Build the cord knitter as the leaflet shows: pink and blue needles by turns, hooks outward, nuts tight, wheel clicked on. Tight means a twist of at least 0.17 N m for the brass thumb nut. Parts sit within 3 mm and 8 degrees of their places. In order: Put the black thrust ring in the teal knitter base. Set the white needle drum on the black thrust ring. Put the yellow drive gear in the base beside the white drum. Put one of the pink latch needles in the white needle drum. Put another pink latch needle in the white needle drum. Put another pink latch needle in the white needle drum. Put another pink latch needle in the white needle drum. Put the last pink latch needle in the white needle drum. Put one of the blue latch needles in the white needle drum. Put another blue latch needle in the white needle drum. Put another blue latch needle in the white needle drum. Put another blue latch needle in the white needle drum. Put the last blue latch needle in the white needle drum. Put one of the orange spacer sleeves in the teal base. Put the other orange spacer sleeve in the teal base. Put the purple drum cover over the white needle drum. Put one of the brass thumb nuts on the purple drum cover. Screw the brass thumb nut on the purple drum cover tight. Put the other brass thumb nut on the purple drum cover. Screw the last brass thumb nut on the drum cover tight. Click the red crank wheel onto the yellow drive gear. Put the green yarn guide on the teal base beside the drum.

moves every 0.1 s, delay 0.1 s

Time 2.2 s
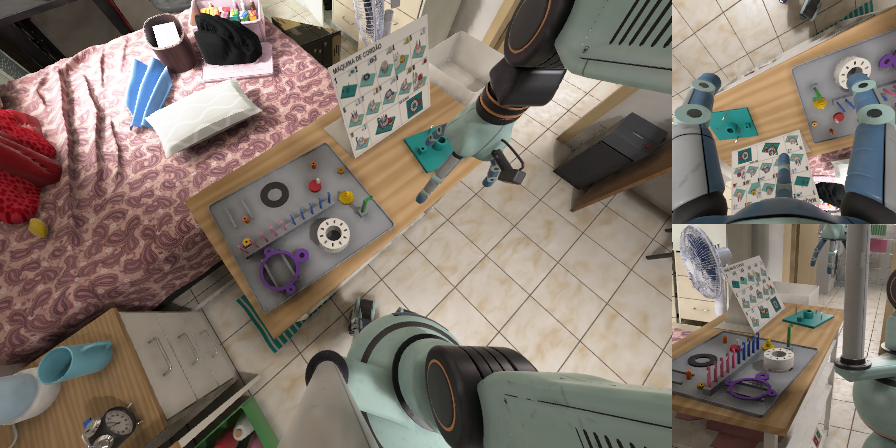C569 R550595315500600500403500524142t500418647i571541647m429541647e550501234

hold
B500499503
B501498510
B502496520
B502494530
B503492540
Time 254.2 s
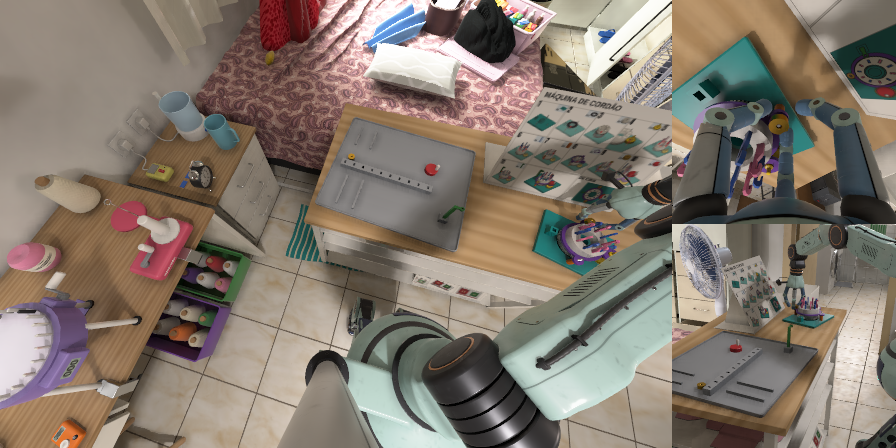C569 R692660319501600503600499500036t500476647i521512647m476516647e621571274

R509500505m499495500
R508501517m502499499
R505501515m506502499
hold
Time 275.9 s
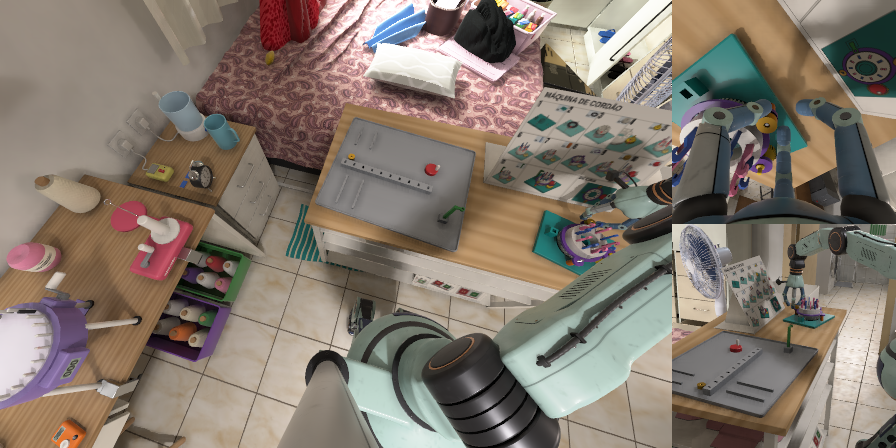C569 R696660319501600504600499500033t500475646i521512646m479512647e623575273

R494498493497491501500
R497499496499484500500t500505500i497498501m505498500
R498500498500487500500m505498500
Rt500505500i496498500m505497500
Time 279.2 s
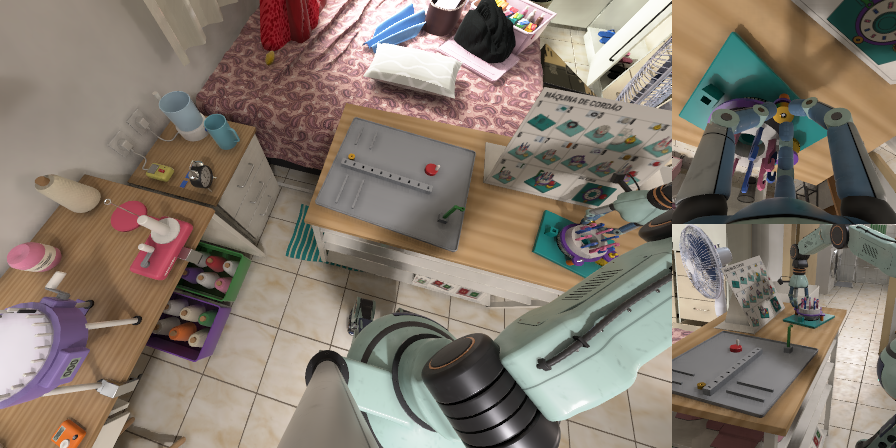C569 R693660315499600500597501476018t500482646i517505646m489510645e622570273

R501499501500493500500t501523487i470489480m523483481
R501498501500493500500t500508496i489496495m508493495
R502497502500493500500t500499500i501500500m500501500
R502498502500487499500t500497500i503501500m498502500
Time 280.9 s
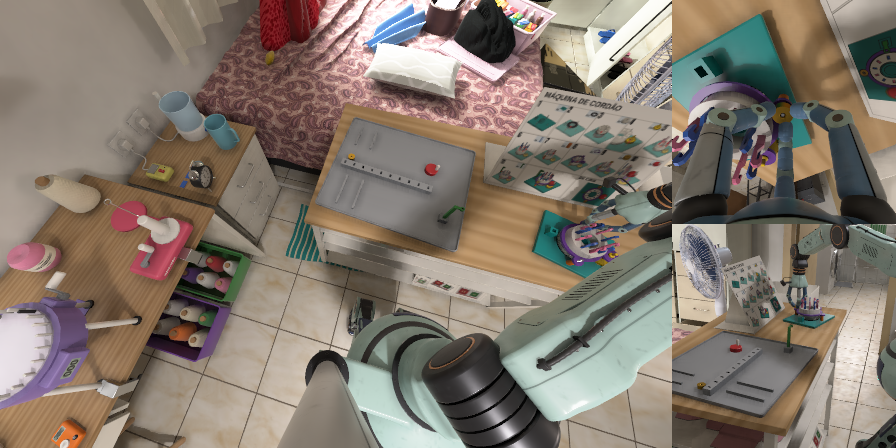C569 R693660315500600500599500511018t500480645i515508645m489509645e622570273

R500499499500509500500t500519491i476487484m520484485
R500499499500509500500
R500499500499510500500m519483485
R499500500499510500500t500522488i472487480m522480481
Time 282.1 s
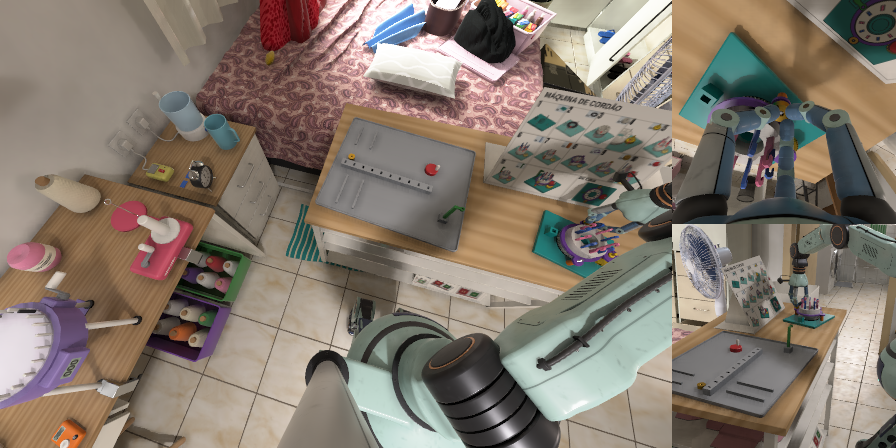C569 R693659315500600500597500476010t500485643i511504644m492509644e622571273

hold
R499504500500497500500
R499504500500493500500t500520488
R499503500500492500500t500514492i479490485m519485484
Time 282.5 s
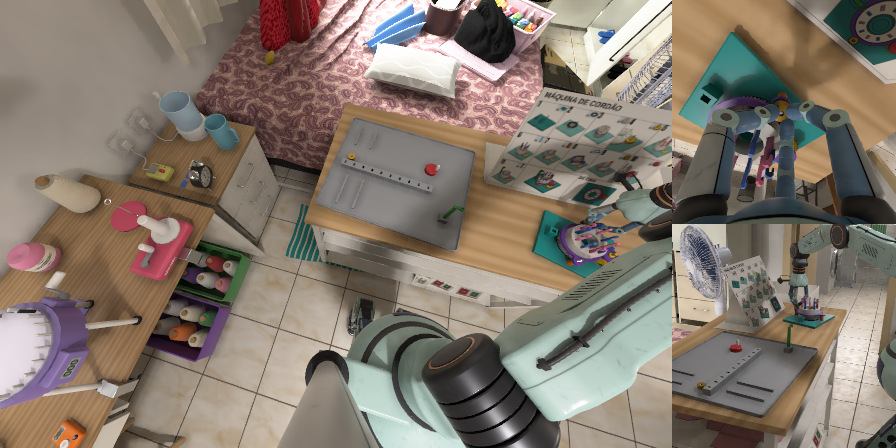C569 R693659315500600500597500477010t500485643i511504644m492509644e622570273

R500502501500493501500t500500499i496500498m502495497
R499503501500489501500t500490503i510507503m489503502
R498503501500484500500t500490504m488504503
R498504500500483500500t500489505i512508504m487505504
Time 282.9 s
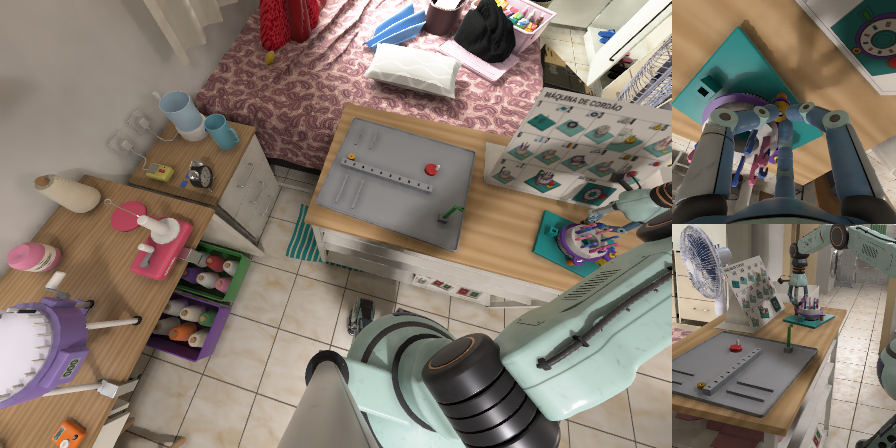C569 R693659316499600500599501490012t500484643i511506643m489508644e622571273

R498506499500485500500t500488505i505503502m493502502
R500504499500491500500t500494502i501501500m499500500
R500500500t500501500
Rt500503499
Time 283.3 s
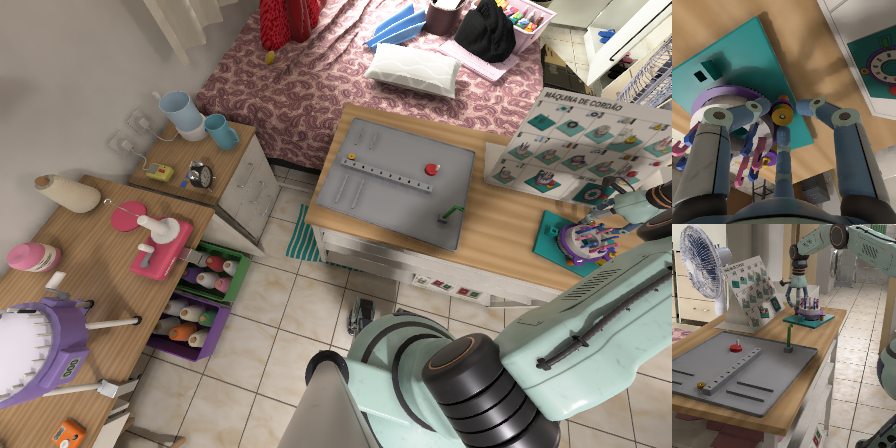C569 R693660315500600500599500510036t500473648i521512647m478512647e622571273

Rt500508499i496498500m505498500
Rt500507499
Rt500506500i496498500m505497500
Rt500501500i496497500m505497500
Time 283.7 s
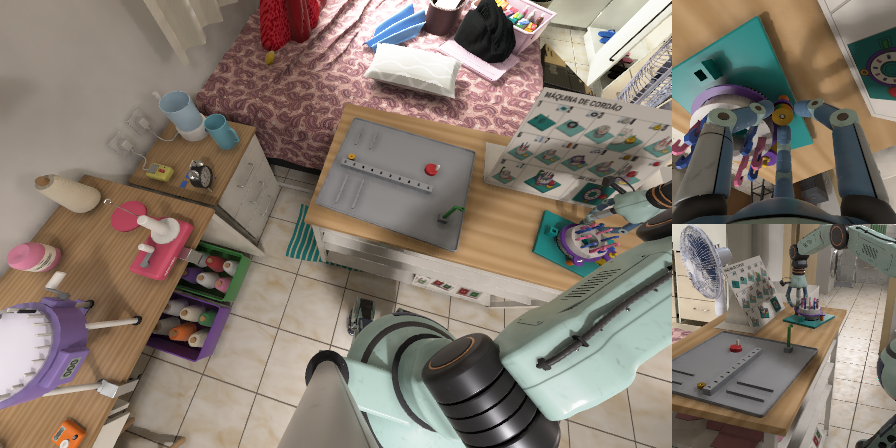C569 R693660315499600500599501511027t500479647i518511647m482511647e622571273

Ri496497500m505497500
Rt500500499i496497500m501500499
Rt500509496i493496496m508495495
Rt500521491i480489487m522487486
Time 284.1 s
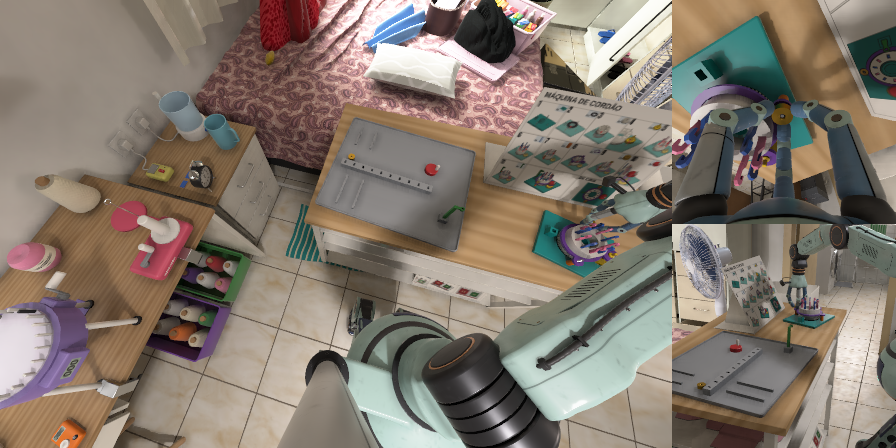C569 R693660315500600500599500510022t500479647i515509647m484509647e622571273

Rt500525487i474486481m527484481
Rt500523488i476485483
hold
Rt500524487i476484482m527482480
Rt500526485i473482479m529480477
Rt500529482i470481475m532479473
Rt500530481i469480473m533478471
R500500499500504500500
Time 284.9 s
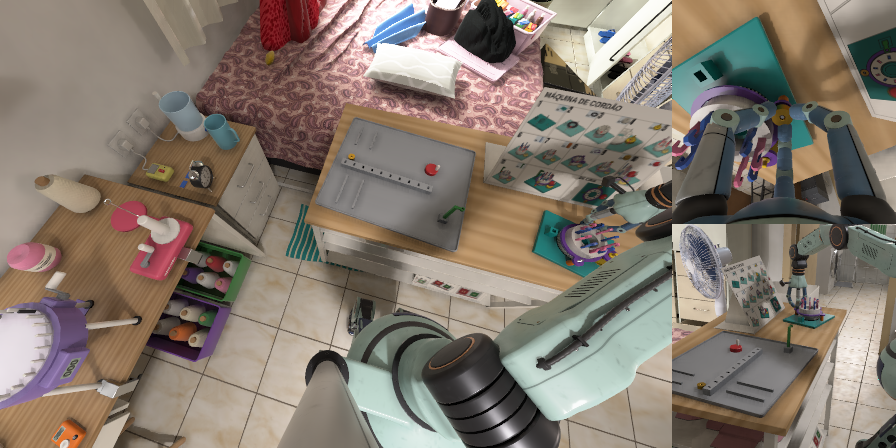C569 R693660316499600500599501510018t500481646i513508645m487509646e622571273

R500499499500508500500
R500499499500509500500
R500499499500509500500
R500499500500509500500t500525486i473484480m525478479
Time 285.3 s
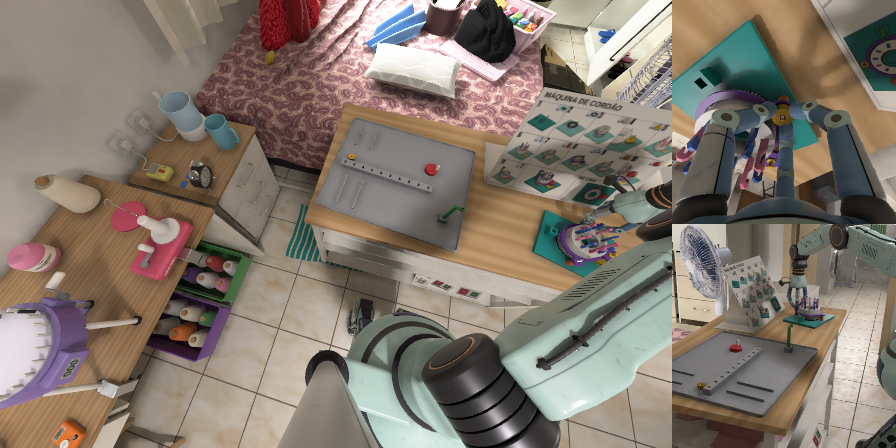C569 R693660315499600500600501499017t500482646i514507645m488510646e622571273

R500499500500509500500t500522488i476487483m521479483
R500499500500509500500t500524487i474487481m522478481
R500500500500509499500t500526485i470485478m525476478
R500500500500510499500t500529482i467484474m527474474
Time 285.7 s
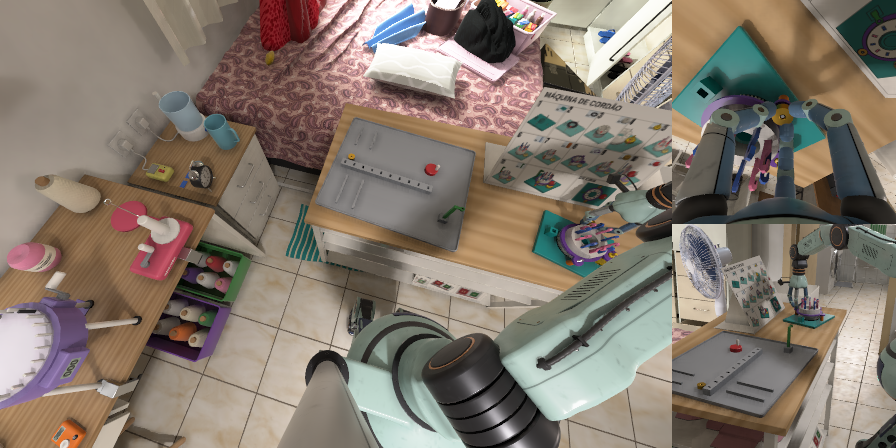C569 R693660315499600500599501486018t500481646i515506646m489511646e622571273

R500499500500509500500t500530481i465484472m529474472
R500499501500506500500i464485472m529474472
Ri464486472m528474473
hold
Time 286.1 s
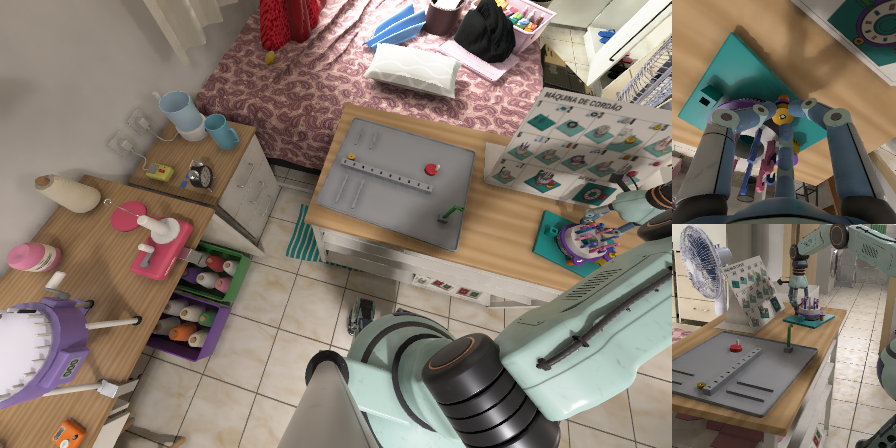C569 R693660315500600500597500476018t500482646i516505645m489510646e622571273

hold
R500500501501497500500i464487472m528472472
R500499501501494500500t500523488i471489481m525480480
R501498501500494500500t500508497i489496495m508492495
R501498501500494500500t500499500i501500500m500501500
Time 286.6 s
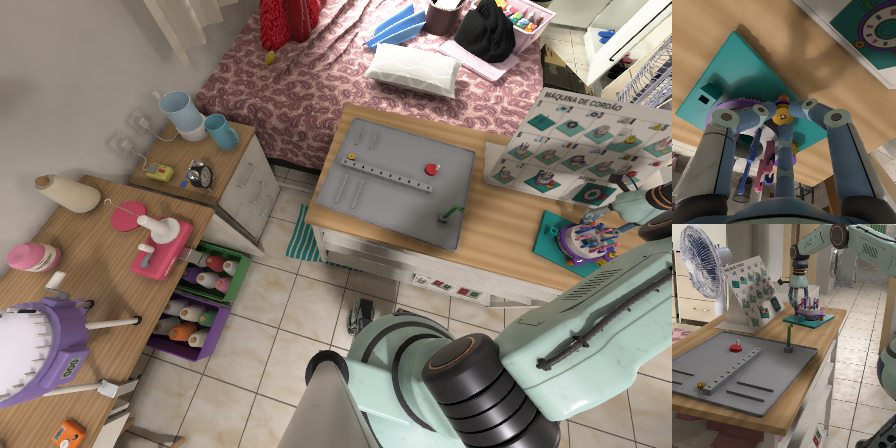C569 R693660315500600500598500481018t500482646i515506646m488510646e622570273

R500498501500496500500t500497500i503501500m498502500
Rt500496499i505502499m497502499
Rt500496499i505504500m493502499
R500500500t500497500i504504501m493501500
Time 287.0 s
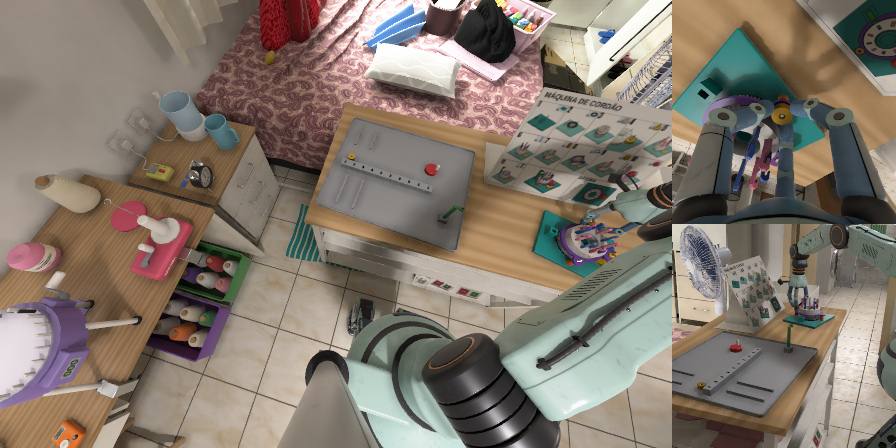C569 R693660316500600500599500486025t500478647i518507646m485512646e622571273

Rt500499500i502504501m495500501
hold
hold
R500500500500492500500
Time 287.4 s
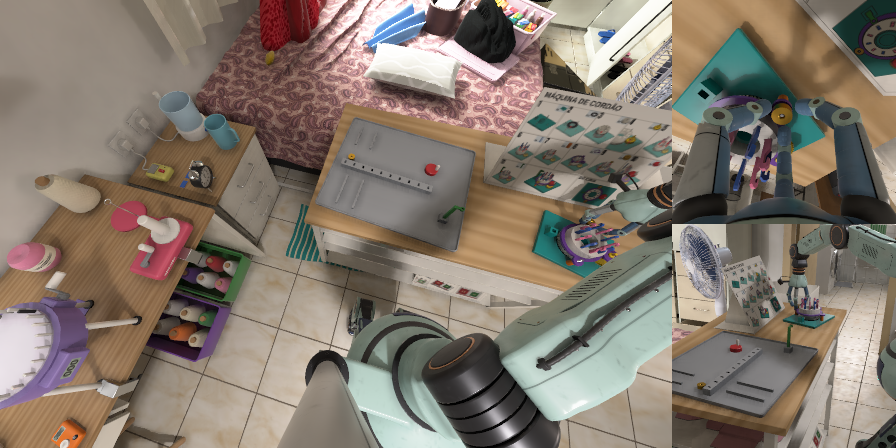C569 R693660316499600500599500486033t500475646i521511646m479513646e622571273

R500500500500485500500i499500500m501499500
R499501500500483500500t500503499i495498498m505497498
R499502500500484500500t500499500i500501500m500499500
R500501500500490500500t500503500i496498499m504498499
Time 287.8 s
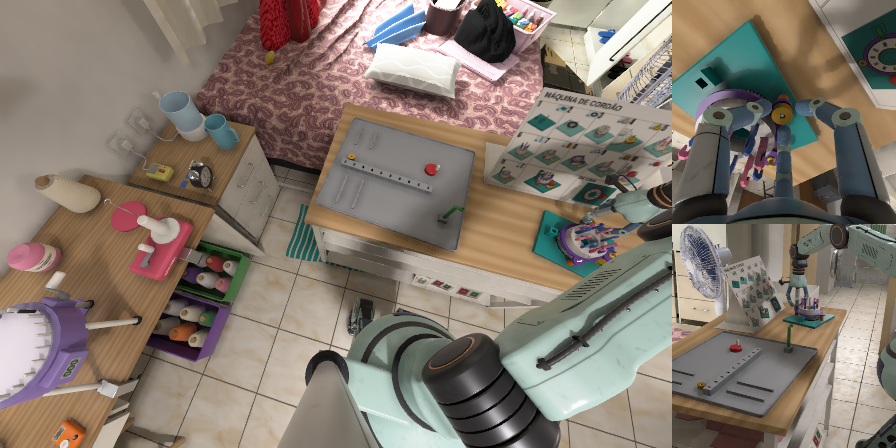C569 R693660315500600500600501504031t500476646i520511646m480512646e622571273

Rt500500501i502501501m498501501
hold
Rt500504501i498499501m503498501
Rt500505500m504498500
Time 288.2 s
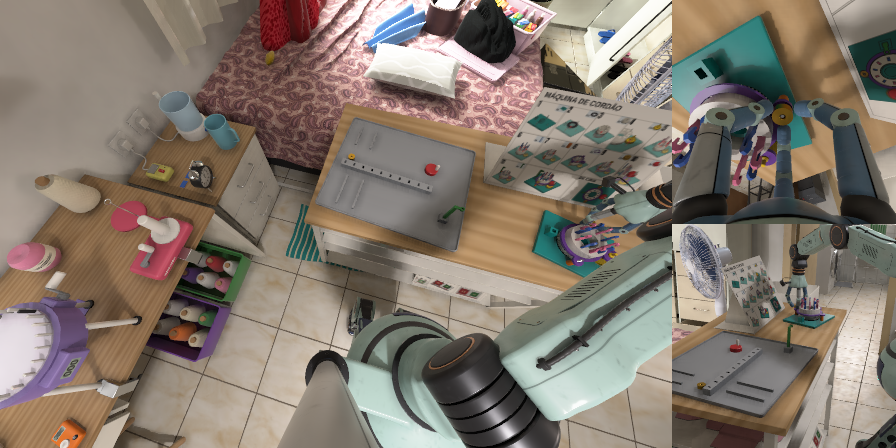C569 R693660315500600500599501512030t500477647i520511646m481511646e622571273

R500500499t500506500i496498500m505497500
Rt500500499i496497500m505497500
R500500500i496497500m501500500
Rt500508497i493496497m507496496
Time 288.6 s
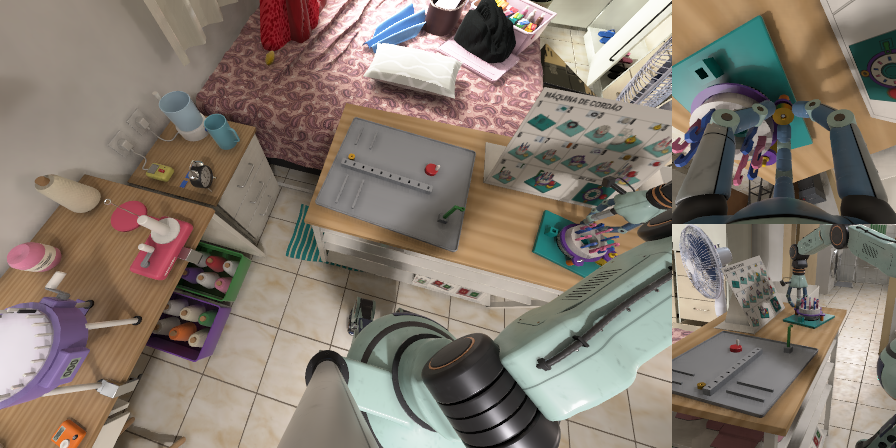C569 R693660315500600500599500512023t500479647i516509647m485509647e622571273

Rt500521491i480489487m521488486
Rt500525487i474485481m526484481
R500500500500503500500t500523488i476485482m525484482
R500500500500520500500i477484483
R500500500500535500500
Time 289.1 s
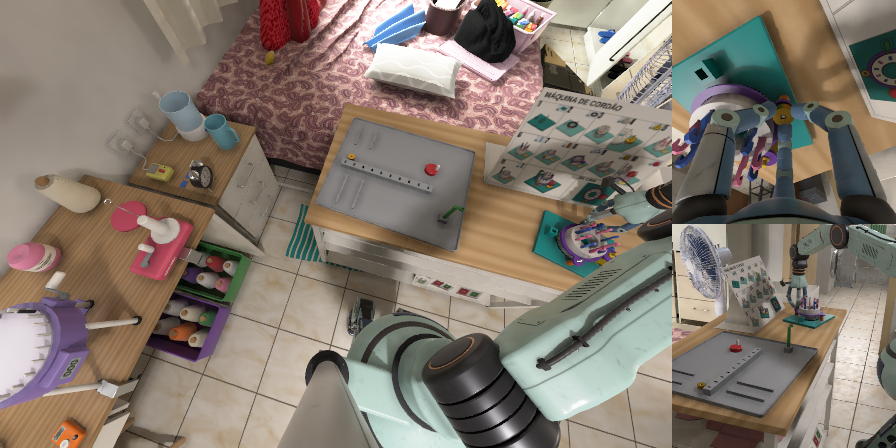C569 R693660315499600500599501511018t500482646i514509646m487509646e622571273

R500500500500527500500i476486483m523482483
R500499500500510500500t500517492i480491489m517486489
Rt500506498i492498497m505494497
Rt500499500i500502500m498500500
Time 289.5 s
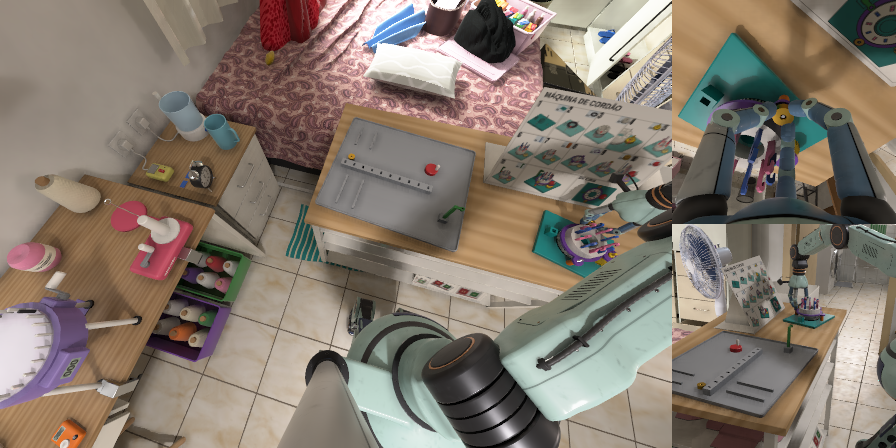C569 R693660315499600500597501476018t500482646i516505646m490512645e622571273

Rt500497500i501503500m497500500
hold
hold
Rt500497500i503503500m495501500
R500499500500495500500m493500500
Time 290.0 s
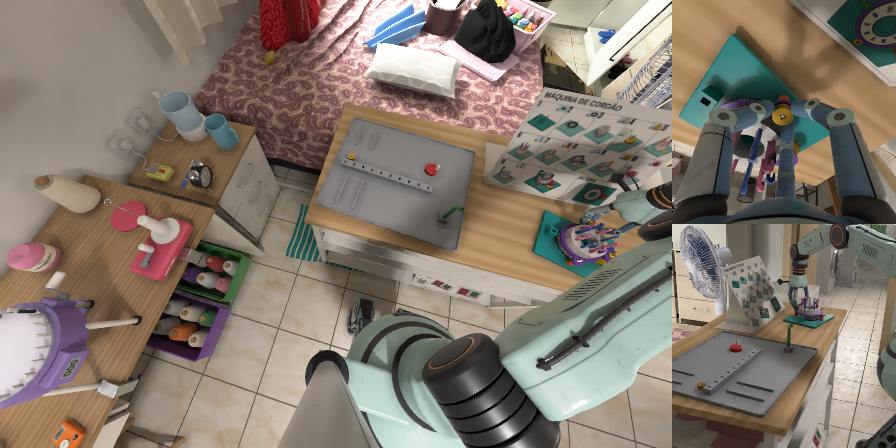C569 R693660315499600500597501476024t500478647i517508646m486513646e622571273

R501499501500489500500i504503501
R501499501500484500500t500499500
R500500500500482500500i500501501m499499501
R500501500500483500500i500501500
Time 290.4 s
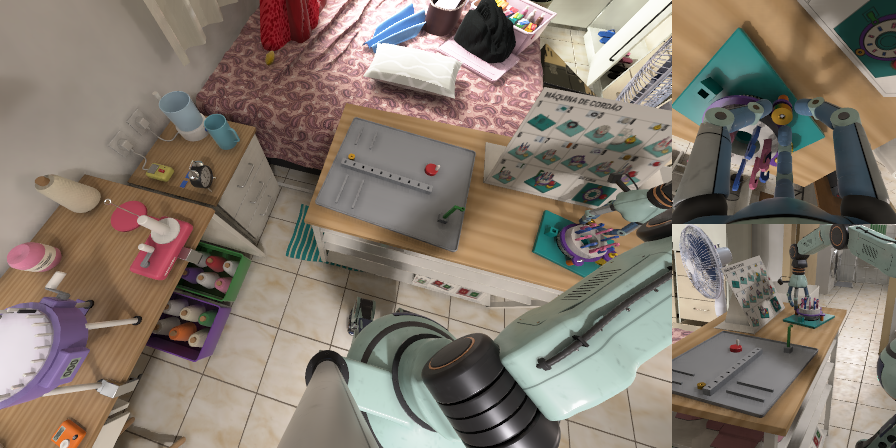C569 R693660316499600500600501491032t500476647i521511647m480513646e622571273

R500502500500485500500
R499501500500490500500t500501500
hold
R500500500
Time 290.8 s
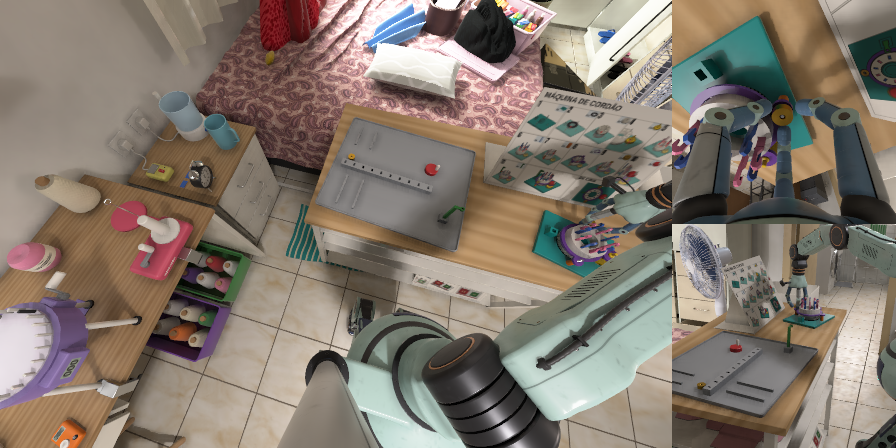C569 R693660315499600500599501512032t500476647i521512647m479512647e622571273

Rt500505500i495498500m505497500
Rt500505500
R500500499t500506500i495497500m505497500
Rt500500499i495497500m505497500
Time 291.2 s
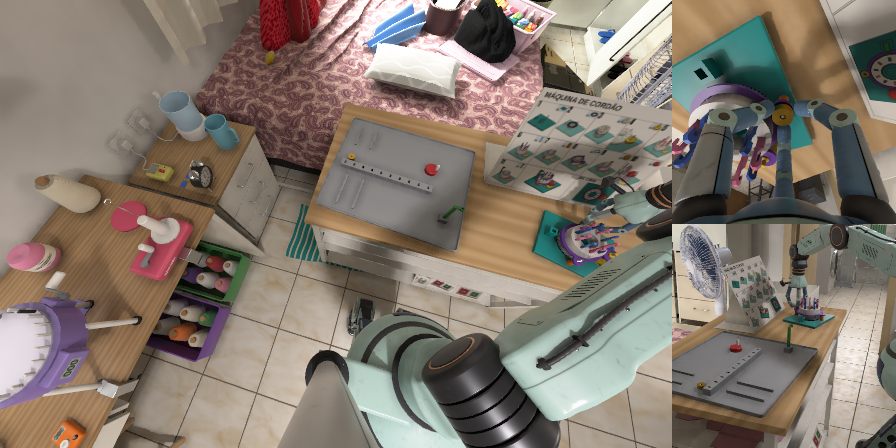C569 R693660315499600500599501512026t500479647i518511647m483510647e622571273

Ri495497499m505497499
R500500500t500513494i486492492m514491492
Rt500525488i474485481m526485481
Rt500532481i465480470m534480470
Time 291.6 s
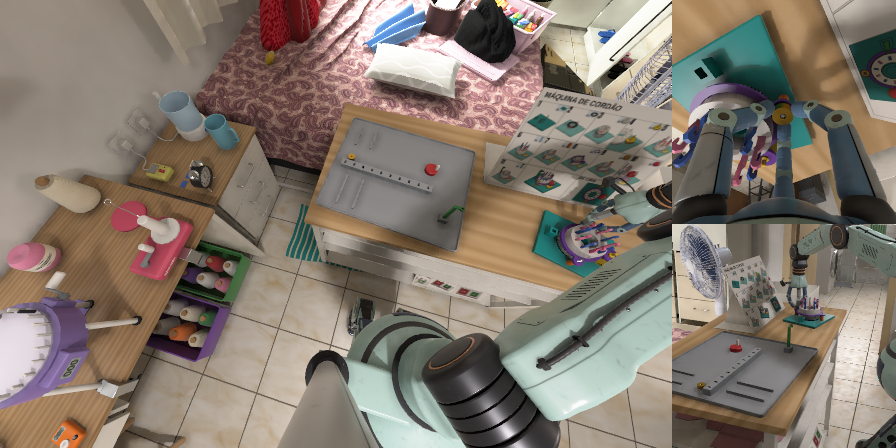C569 R693660315499600500599501512021t500480646i515509647m486509647e622571273

Ri467479471
Rt500530482m531479472
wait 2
R500499500500504500500
R500499501500521500500
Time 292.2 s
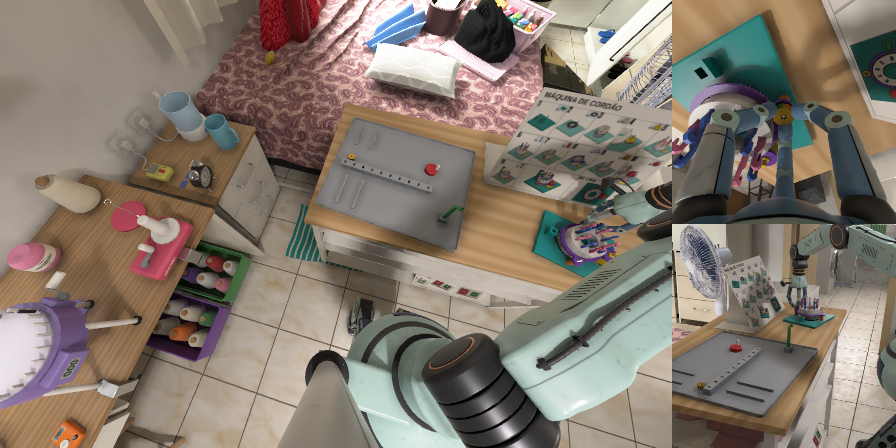C569 R693660315499600500599501512018t500482646i514510646m488509646e622571273

R500499501500535500500
R500499500500527499500m530476473
R500498500500510499500t500523487i473486481m523479481
R500498500500502500500t500508496i489496495m507492495
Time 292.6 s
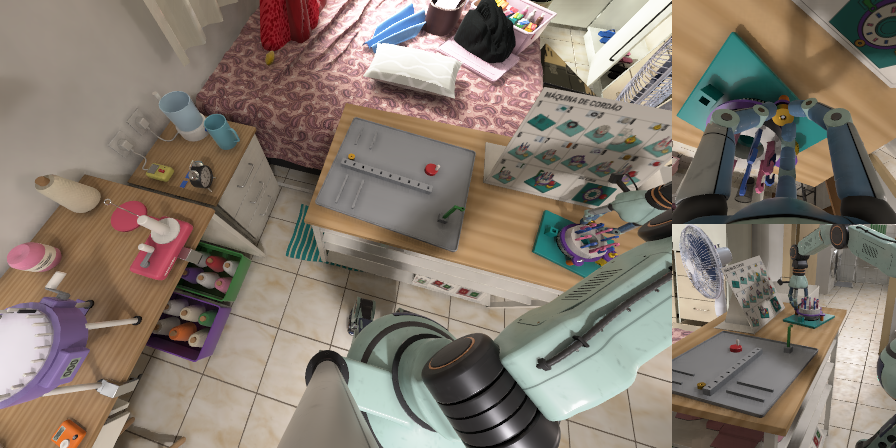C569 R693661315500600500597500476018t500482646i516505646m491513645e622571273

Rt500499500i499503500m497499501
Rt500498500i501503500m496500500
Ri500503500
R500500500
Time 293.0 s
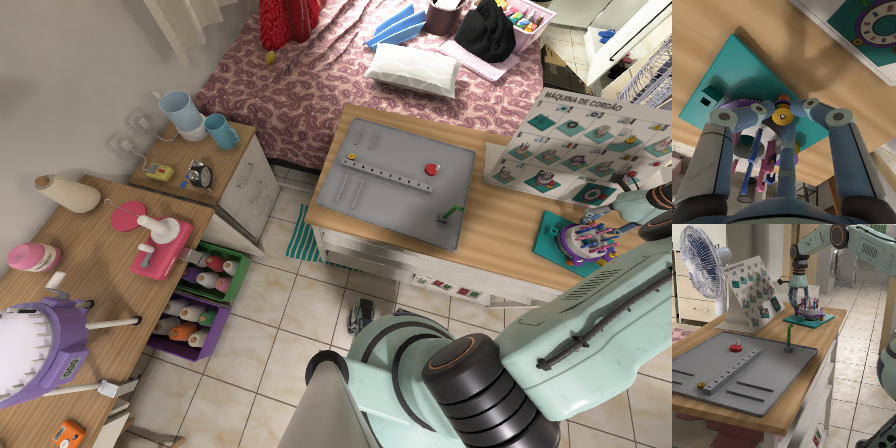C569 R693660315499600500597501476023t500479646i517507646m488514646e622571273

R500501500500499500500t500497500i503503500m495501500
R500500500500494500500t500495500i504503500m492500501
R500498501500490500500
R500498501500493500500t500499500i502502500m496499500
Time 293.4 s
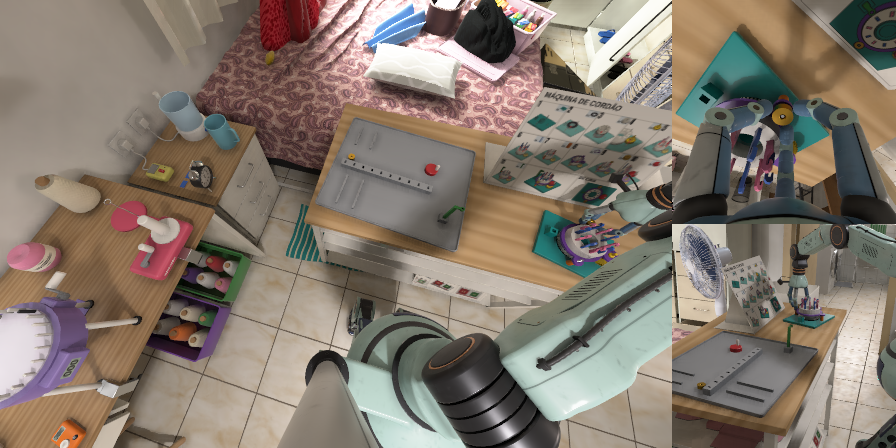C569 R693660315499600500598501482031t500475646i520510646m482513646e622571273

R500500500m498499500
hold
hold
R500493500
R500484500
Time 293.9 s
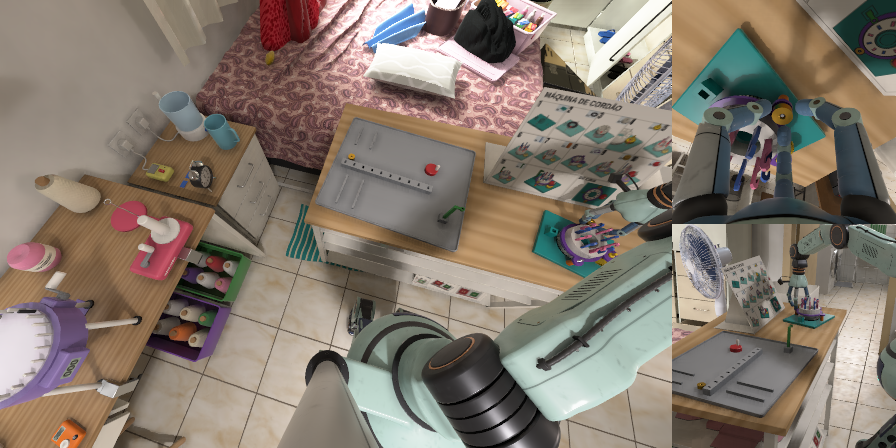C569 R693660315499600500599501486033t500475646i521512646m479512646e622571273

R499472501500499500500
R495464502500498500500
R484467506500494500500
R471476511500489500500
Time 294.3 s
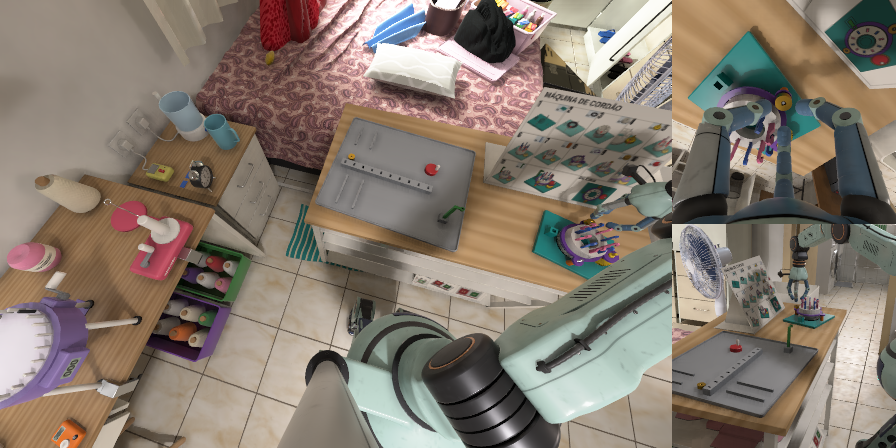C569 R692649316500600500599500487033t500475646i521512646m479512646e620564273

R458487517500483500500
R449495520500480500500t500498500i502502500m498501500
R444499521500479500500
R443499521500479501500
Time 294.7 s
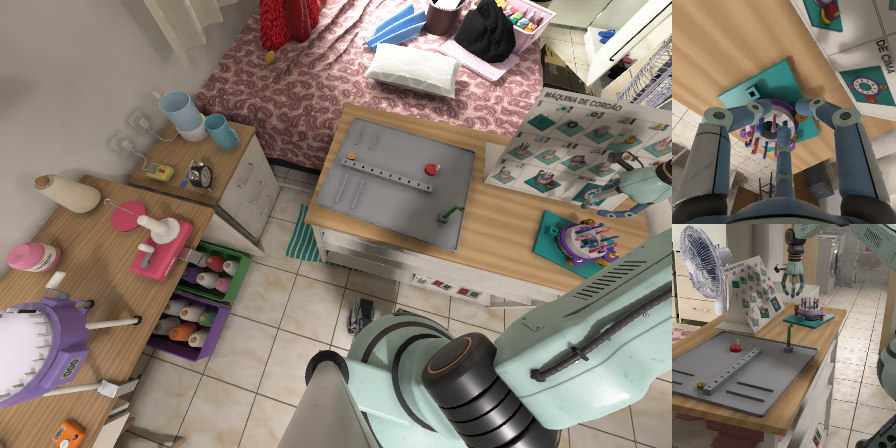C569 R675642322500600500599500510034t500475646i521512646m479512646e609548275

R444499521500478501500
R445500521500478501500
R444500522500478501500
R444499521500479500500
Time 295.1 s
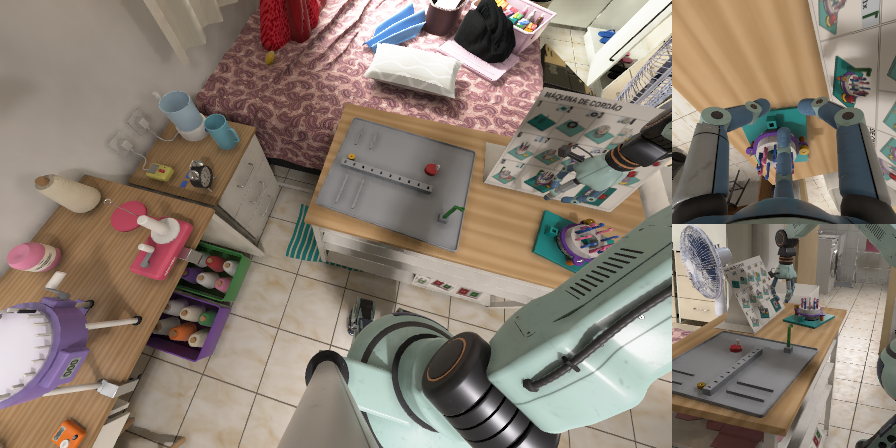C569 R651642331500600500591500542037t500473646i523514646m477513646e596537278

R445499521500479500500
R445499521500479501500
R445500522500479501500
R445500521500478501500
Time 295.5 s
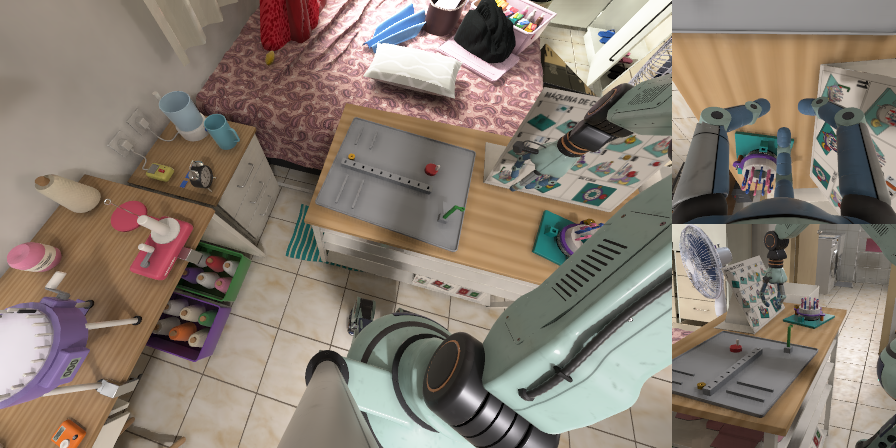C569 R627642340500600500573500568037t500473646i523514646m477513646e583531281

R444500521500478501500
R444500521500479501500
R445500521500479500500
R445499521500479500500
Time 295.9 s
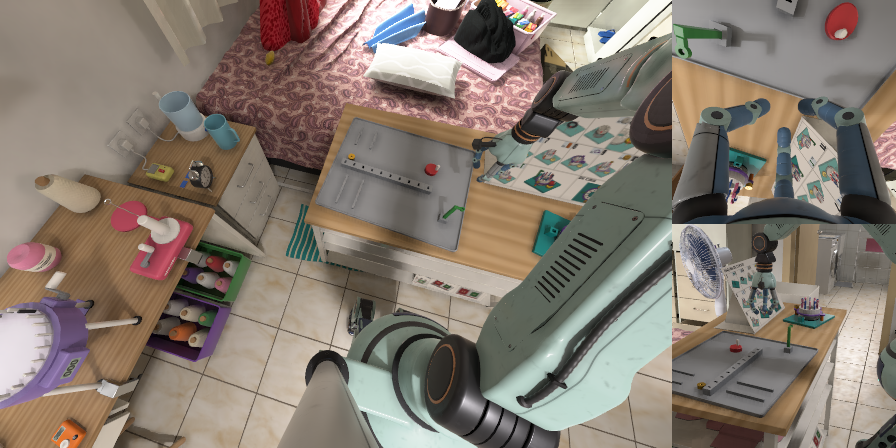C569 R602642349500600500548500588037t500473646i523514646m477513646e572529285

R445499521500478501500
R445500521500478501500
R444500522500479501500
R444500522501479501500
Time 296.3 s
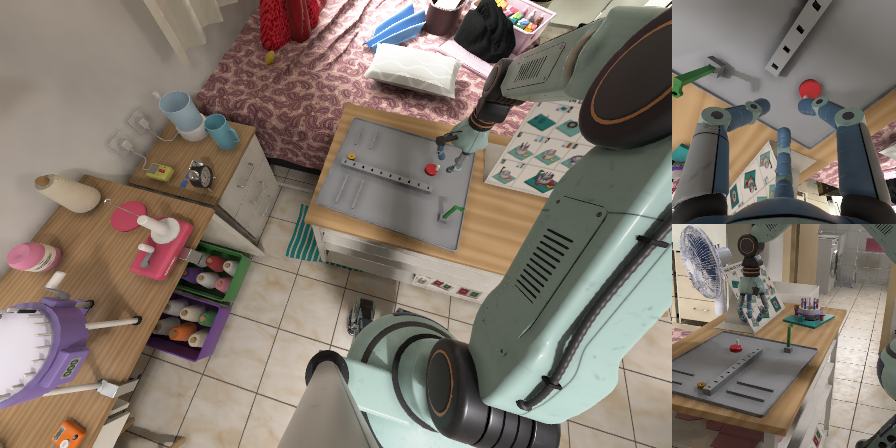C569 R578642358500600499517500599037t500473646i523514646m477513646e562530288

R445500521501479501500
R445500521500478501500
R445500521500478500500
R445500521500479500500
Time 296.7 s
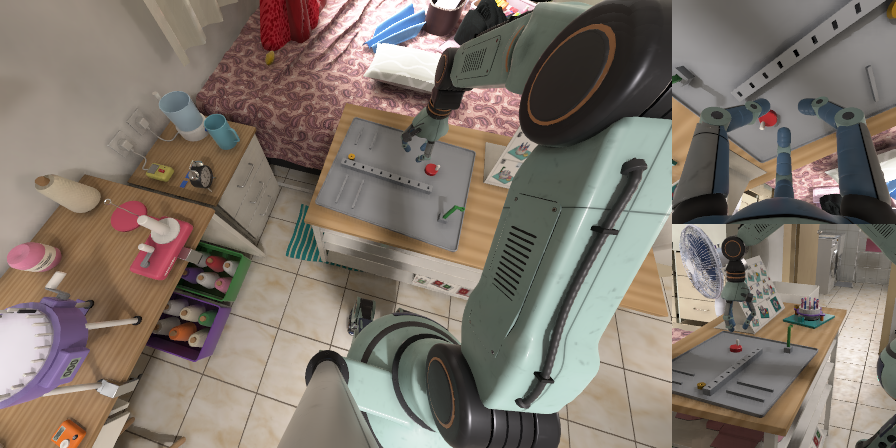C569 R554642367500600500485500599037t500473646i523514646m477513646e552533293

R445500521501479501500
R444500522501478501500
R445500522500478501500
R447502520500480501500
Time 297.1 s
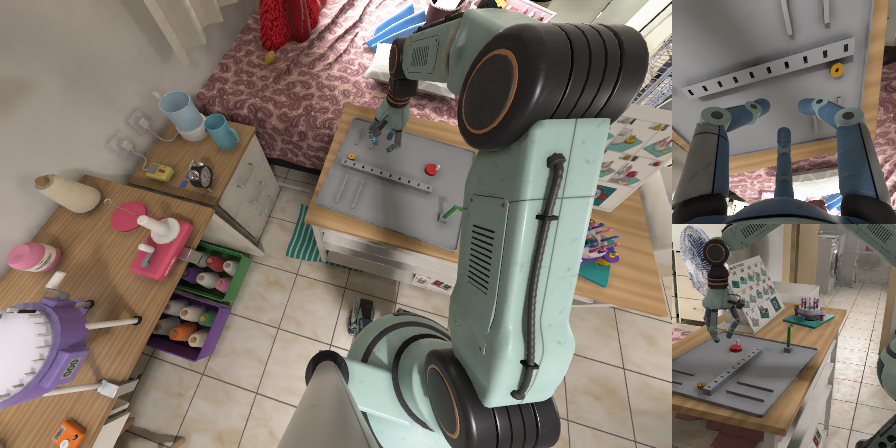C569 R530642376500600500454500589037t500473646i523514646m477513646e540540299

R456510517501483501500
R466521513501487500500
R481534507501493500500
R492542503
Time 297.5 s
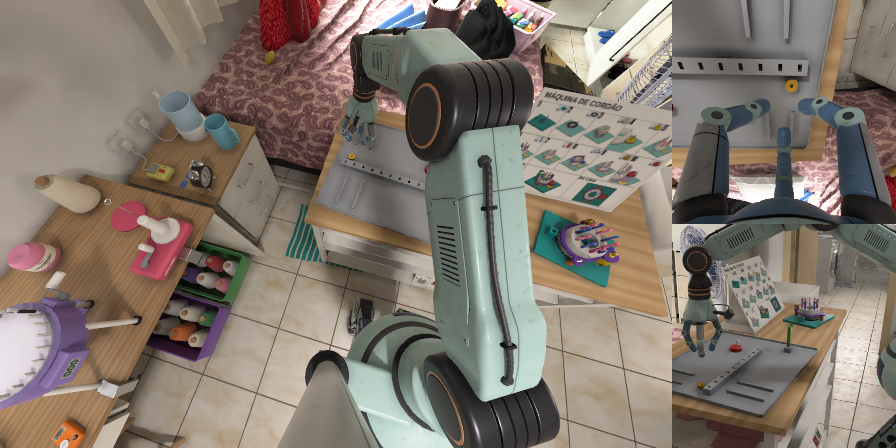C569 R510646383500600500433500574037t500473646i523514646m477513646e530552305

R499534501500499501500
R500522500
R501510500
R501503500
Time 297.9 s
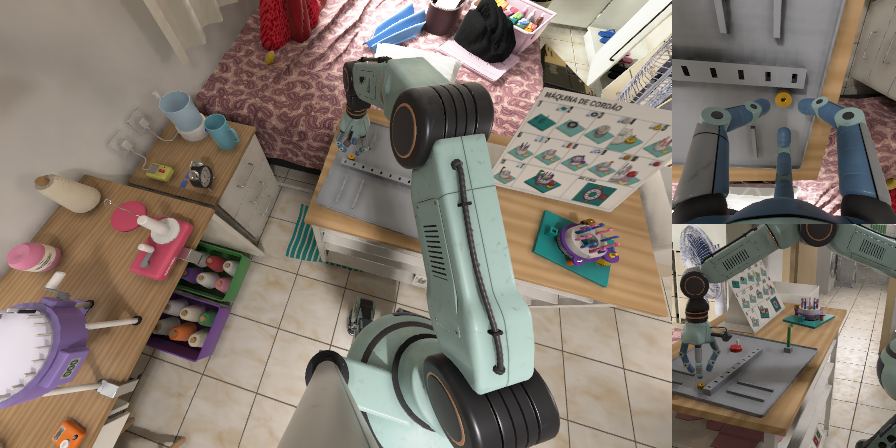C569 R508660384500600499430500572037t500473646i523514646m477513646e528560308

R500500500
hold
R500501500500501500500
R501505501501504499500t500503499i496497499m504498499
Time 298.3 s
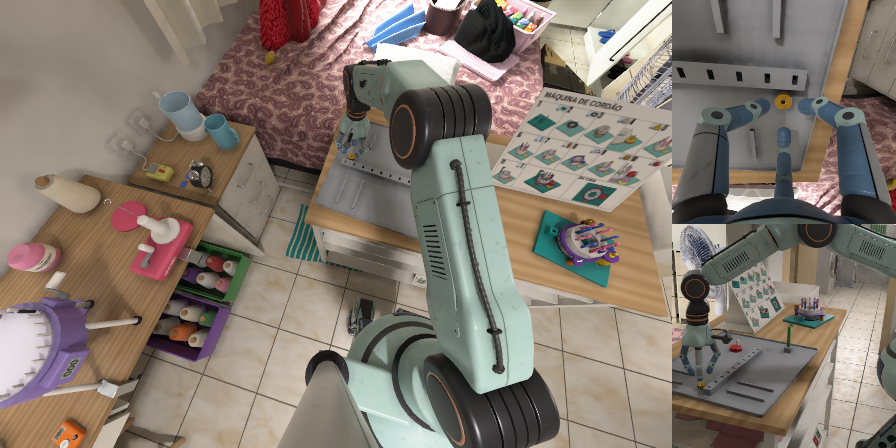C569 R508661384499600500431500572037t500473646i523514646m477513646e528560308

R501510501501506499500t500503500i498498500m502499500
R500516500500504500500t500503499i497498499m503498499
R500520501500502500500t500499501i501501501m499501501
R501518501t500502499i497498499m503498499
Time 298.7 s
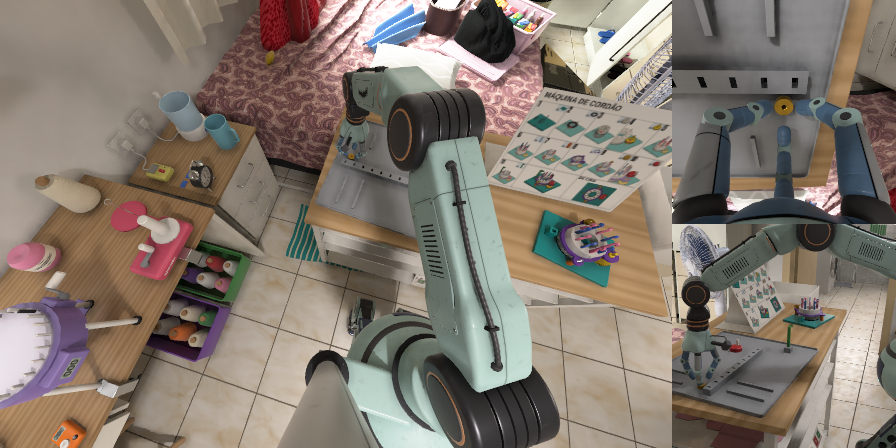C569 R508666384500600500435500576031t500476646i520512646m480512646e528563309

R501513500t500499501i501501501m499501501
R500506500t500503499i496498499m503498499
Rt500499501i501500501m499500501
hold
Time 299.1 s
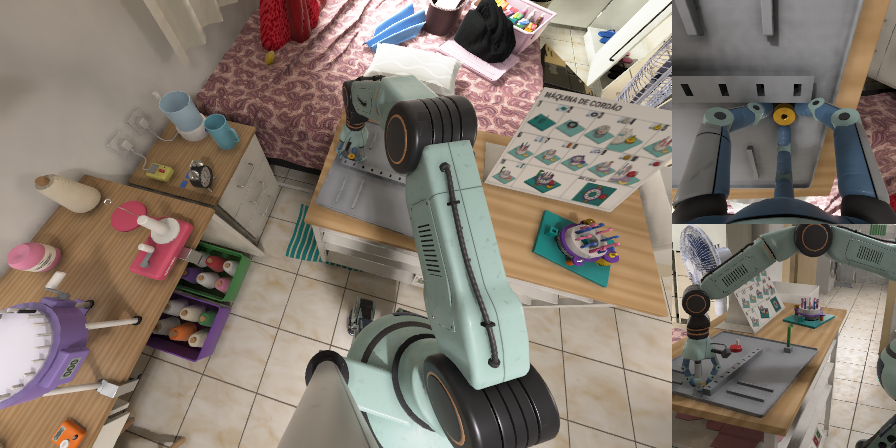C569 R508671384500600500435500576029t500477646i519511646m481511646e528566310

Rt500503501i497498501m503498501
Rt500505500
Rt500505500i495498500m505498500
Rt500501500i499500500m505497500
R500500500m505497500
